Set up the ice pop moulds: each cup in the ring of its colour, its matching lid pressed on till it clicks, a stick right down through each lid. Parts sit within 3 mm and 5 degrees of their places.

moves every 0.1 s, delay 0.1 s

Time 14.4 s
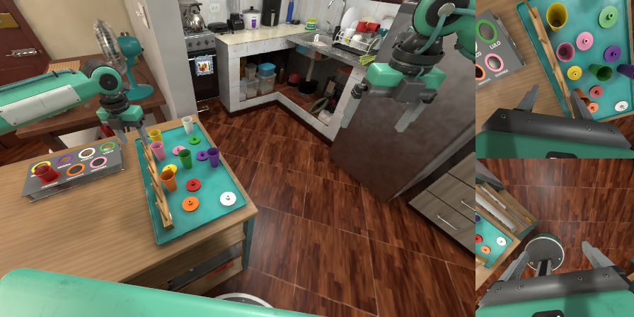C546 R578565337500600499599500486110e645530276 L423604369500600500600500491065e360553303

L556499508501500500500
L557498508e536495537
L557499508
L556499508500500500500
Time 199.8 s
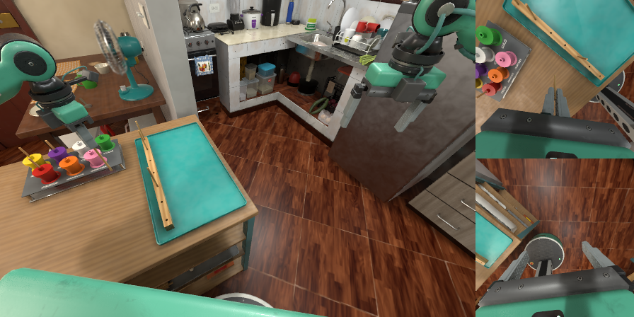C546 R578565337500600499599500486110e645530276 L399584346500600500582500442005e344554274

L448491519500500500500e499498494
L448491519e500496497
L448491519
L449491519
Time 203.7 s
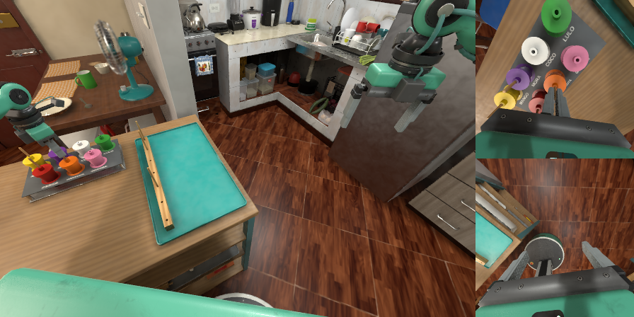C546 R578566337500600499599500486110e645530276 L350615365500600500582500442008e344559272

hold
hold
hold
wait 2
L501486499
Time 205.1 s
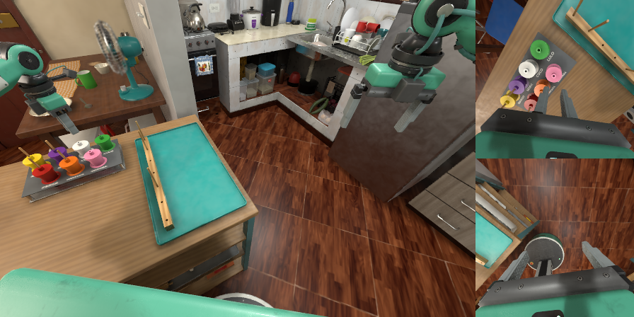C546 R578566337500600499599500486110e645529275 L373596376500600500582500442024e350555286

L552503523e519498534
L551506523e521501535
L550506524501500500503e524499536
L550510523
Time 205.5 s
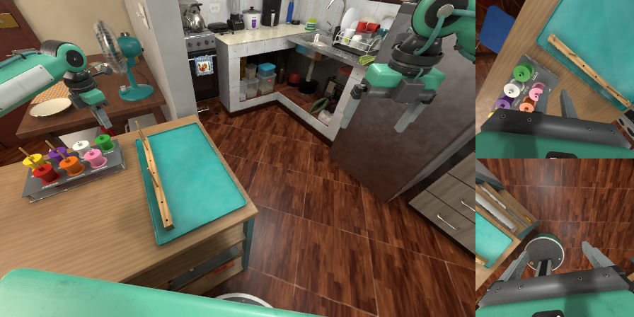C546 R578566337500600499599500486110e645529275 L394598386500600500582500442027e358554300

L546514521
L531520514500500500500
L515523506
L504515501
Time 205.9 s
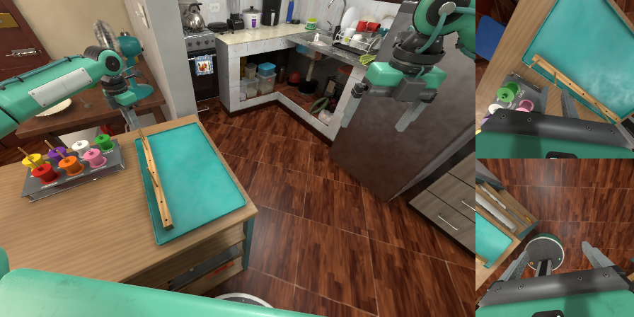C546 R578565336500600499599500486110e645529275 L407605392500600500582500442027e364555308

L500505499
hold
hold
L500507499
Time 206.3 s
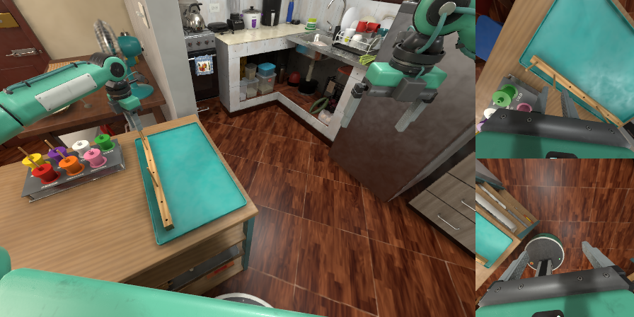C546 R578565336500600499599500486110e645529275 L408608393500600500582500442027e365557309

L499516499
L499521499
L500519499
L501511499
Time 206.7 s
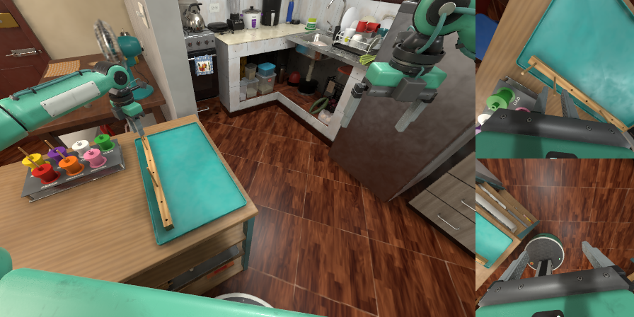C546 R578565336500600499599500486110e645529275 L408615393500600500582500442027e365560309

hold
hold
L500498499501500500473
hold
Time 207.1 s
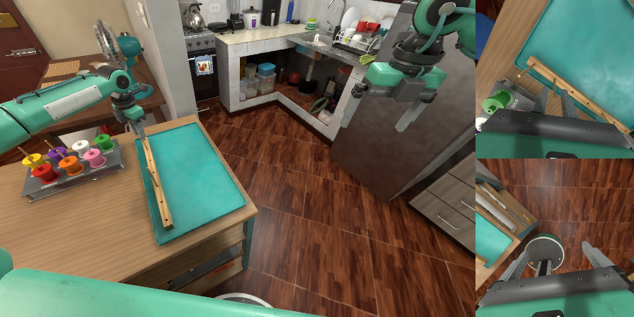C546 R578565336500600499599500486110e645529275 L408616393500600500582500442012e365560309

hold
hold
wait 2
L500486499
L500472498
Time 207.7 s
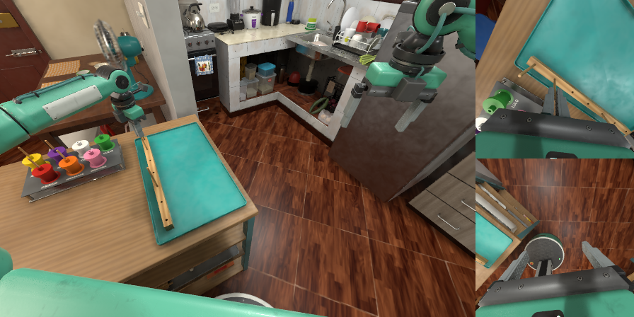C546 R578565336500600499599500486110e645529275 L408615393500600501582500442005e365560309

Re499500502 L498457498e502484502
L493450498e501481501
L479451496
L465459495
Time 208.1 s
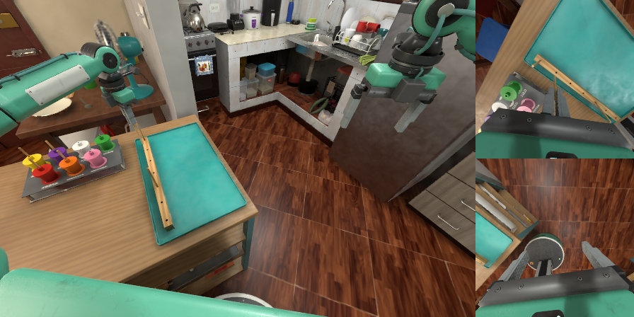C546 R578566336500600499599500486110e645530275 L405599392500600501581501442005e364555308

L454468494
L450475493
L448480493
L447482493e492493488
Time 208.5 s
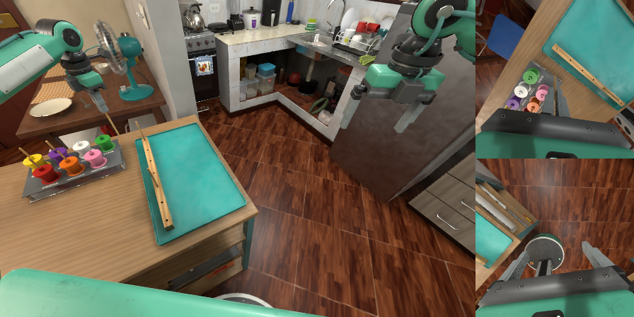C546 R578566336500600499599500486110e645530275 L383585390500600501582500442005e359551301

L447484493
L446485493500500500500
L446488493
L449493493
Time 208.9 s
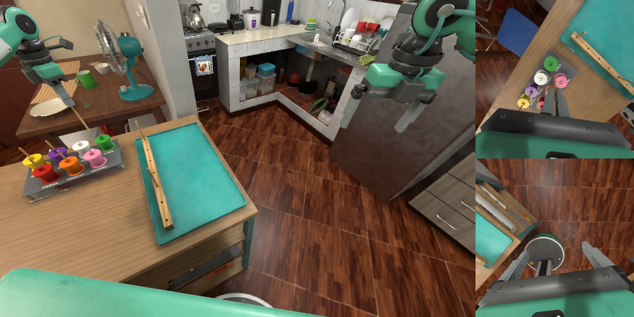C546 R578566336500600499599500486110e645529275 L360579388501600500582500442005e356549297

L464505495
L481516497
L494514499
hold
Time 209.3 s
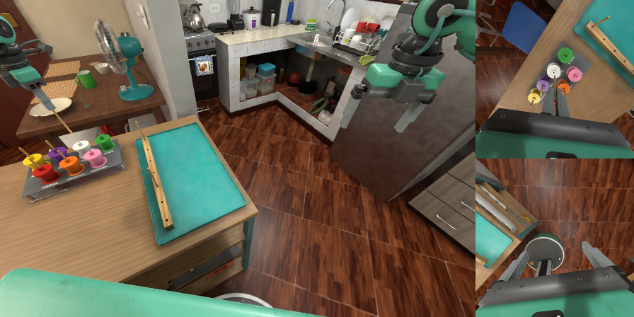C546 R578566337500600499599500486110e645529275 L349584387500600500582500442005e356551296

hold
hold
L500508499
L499517499
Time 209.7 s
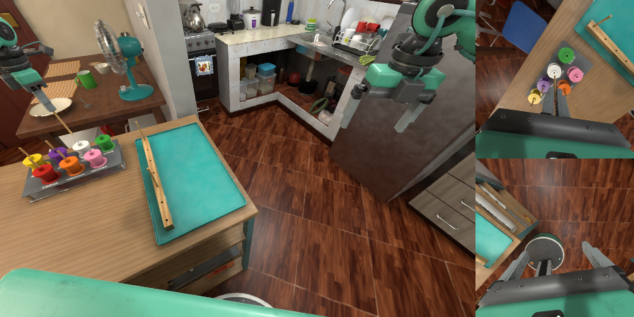C546 R578566337500600499599500486110e645530275 L349584387500600501582500442005e355551296

L500521499e499503500
L500518499
L501515499
L501511499
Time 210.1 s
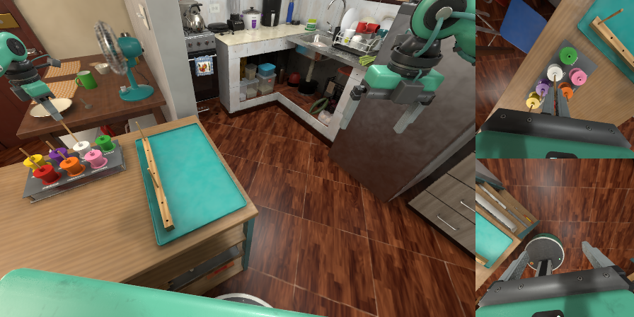C546 R578566337500600499599500486110e645530275 L348594387500600500582500442005e354553294

L501505499
L501501499
hold
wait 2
L501515499
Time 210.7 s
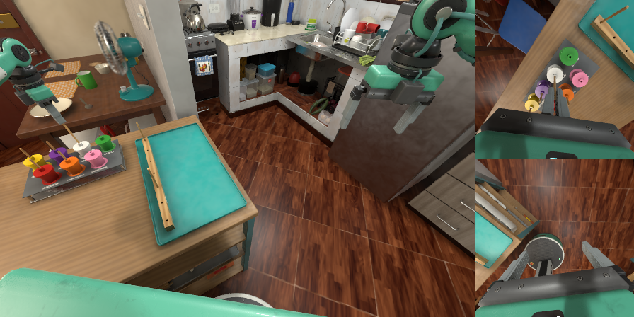C546 R578566337500600499599500486110e645530275 L348596387500600501582500442005e354554294

L501531499
L500539499
L500537499
L500527498
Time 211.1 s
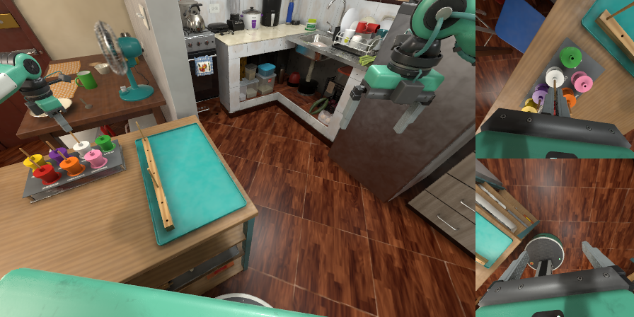C546 R578566337500600499599500486110e645530275 L349609387500600500581500442005e354559294

L500515498
L501506499
L501503499500500500519
L501501499
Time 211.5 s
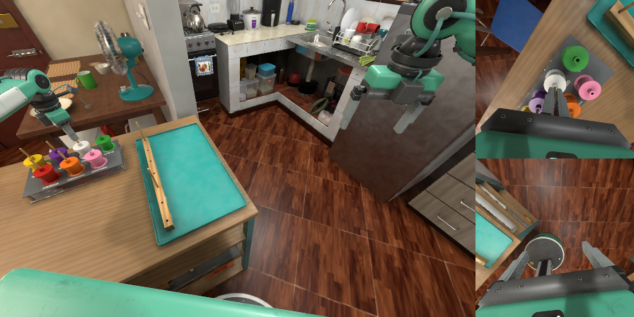C546 R578566337500600499599500486110e645530275 L348616387500600500581500442005e354560293

hold
hold
hold
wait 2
L501488499
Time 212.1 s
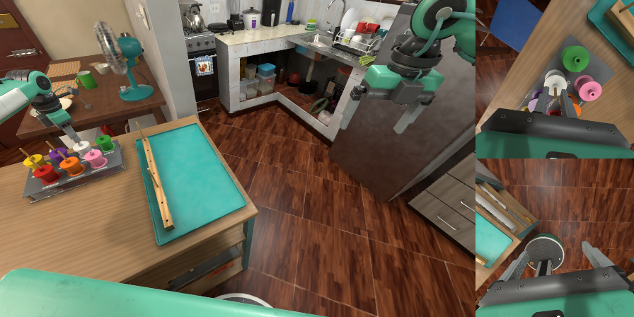C546 R578566337500600499599500486110e645530275 L348616387500600500581500442024e354560293

L502475499
L507462496
Re498500502 L515457491e498487497
L528463485e495490490
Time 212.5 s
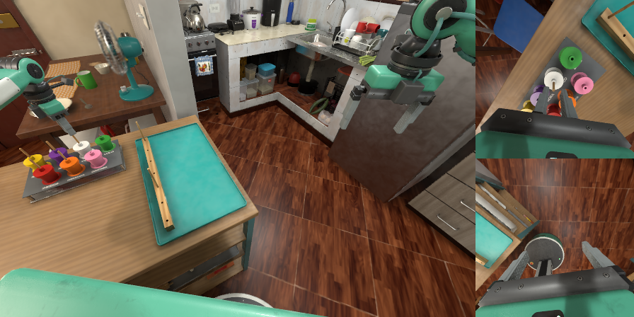C546 R578566336500600499599500486110e645530275 L351603386500600501582500442024e353556292

L539475480e494493489
L545486477
L549492476
L549497476
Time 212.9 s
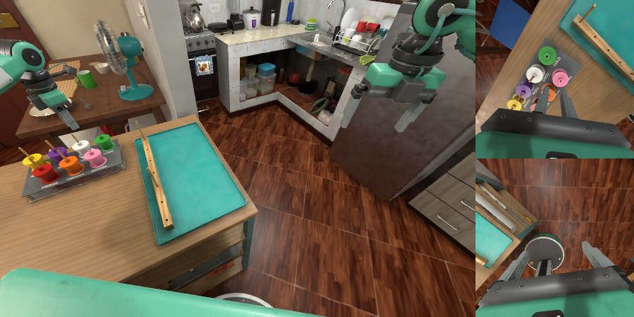C546 R578566337500600499599500486110e645529275 L366595378500600501582501442024e350554287

L550500475
L549502475499500500500
L549503476
L549503476
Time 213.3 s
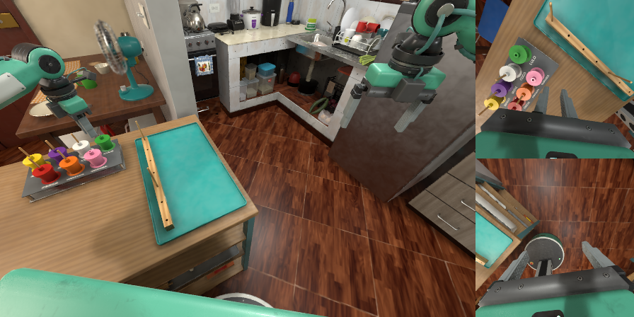C546 R578566337500600499599500486110e645529275 L389596367499600501582501442024e348555284

L549504476
L550504476e504497507
L550504476500500500503
L549504476
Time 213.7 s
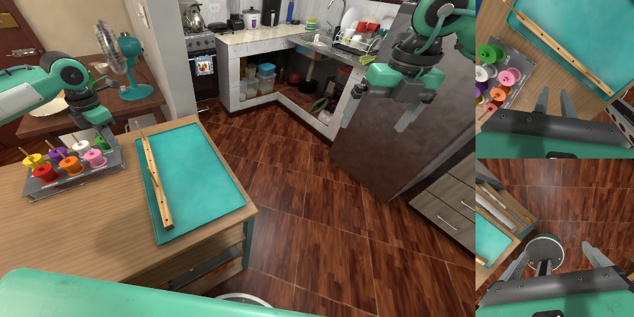C546 R578566337500600499599500486110e645529275 L409597357499600501582501442024e349554286

L549506475
L547509476
L542514479500500499503
L529520486
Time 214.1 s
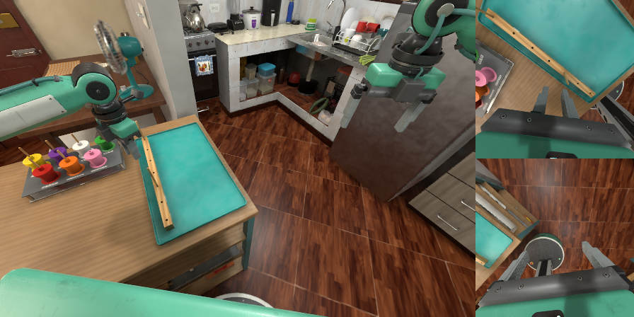C546 R578566337500600499599500486110e645529275 L426601348499600501582501442027e352555291

L514522492
L504514497
L501504498
hold
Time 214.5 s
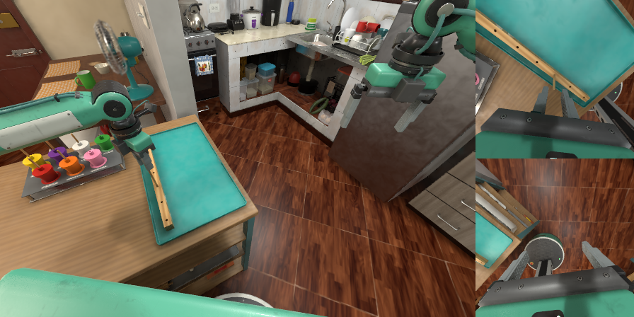C546 R578566337500600499599500486110e645529275 L432608345500600500582500442027e354557294

hold
L500508500
L499517501
L499521500
